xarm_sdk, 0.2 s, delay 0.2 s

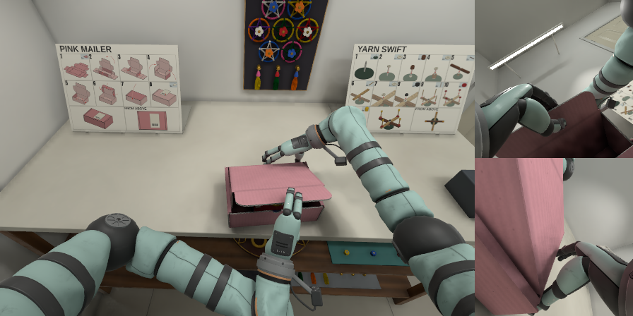R 627 -132 834, 22 20 -96, -12 98 17, 81, tips 12 -11 103, 18 89 104, 3 90 105. L 430 -118 932, 92 -33 -22, -24 -2 -97, 15, tips 13 -25 104, 17 -52 105, 4 -54 105. Base. Head 0 35. Camera 178 -1 1317, 70 0 -72, 0 -100 0
right.set_servo_cartesian([626.6, -131.9, 833.8, 169.8, 13.9, -175.2])
right.set_gripper_position(850)
right.move_thumb(12.3, -11.0, 103.0)
right.move_index(17.9, 89.0, 104.0)
right.move_middle(3.2, 89.9, 105.2)
left.set_servo_cartesian([430.0, -117.7, 931.5, -102.9, -5.8, -108.4])
left.set_gripper_position(161)
left.move_thumb(13.3, -25.5, 103.6)
left.move_index(17.4, -52.4, 104.6)
left.move_middle(3.6, -54.2, 104.6)
base.move(0.0, 0.0, 0.0)
head.move(0.0, 35.2)

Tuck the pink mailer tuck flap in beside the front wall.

right.set_servo_cartesian([626.4, -131.8, 833.9, 169.9, 13.9, -175.2])
right.move_thumb(12.4, -11.1, 103.2)
right.move_index(18.0, 89.0, 104.0)
right.move_middle(3.3, 90.1, 104.8)
left.set_servo_cartesian([430.2, -117.3, 931.1, -103.1, -5.8, -108.4])
left.set_gripper_position(123)
left.move_thumb(13.1, -27.4, 104.4)
left.move_index(17.4, -49.7, 105.5)
left.move_middle(3.7, -49.4, 105.6)
